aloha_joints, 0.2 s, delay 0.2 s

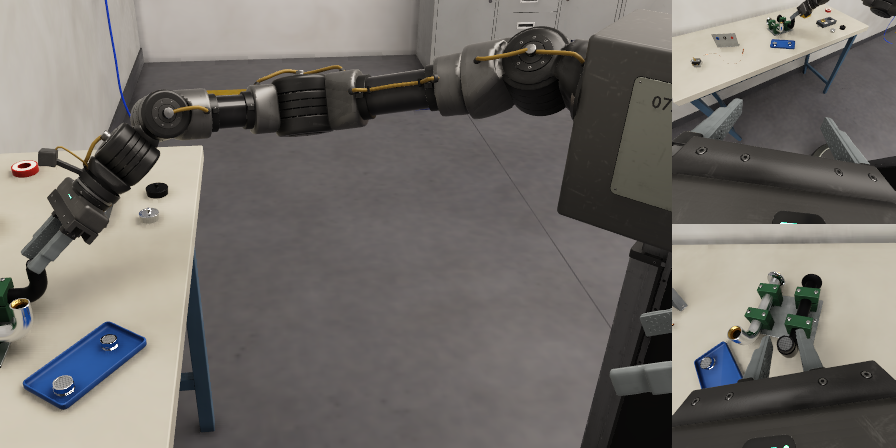R joints 46 66 -26 54 -44 -16 -112, 630 -773 104, 74 -26 -63, -33 -95 0, 34. L joints 90 42 -68 117 -51 9 -96, 511 54 298, 18 -82 -54, -98 -9 -18, 110. Torso joints 731. Camera 1054 146 717, -67 -53 -52, -63 78 1
[1.571, 0.734, -1.190, 2.045, -0.897, 0.157, -1.679, 1.00, 0.797, 1.149, -0.453, 0.942, -0.766, -0.277, -1.949, 0.31, 0.731]

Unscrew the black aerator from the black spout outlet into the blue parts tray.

[1.571, 0.734, -1.189, 2.046, -0.897, 0.156, -1.678, 1.00, 0.928, 0.922, -0.530, 0.968, -0.537, -1.192, -1.503, 0.31, 0.731]
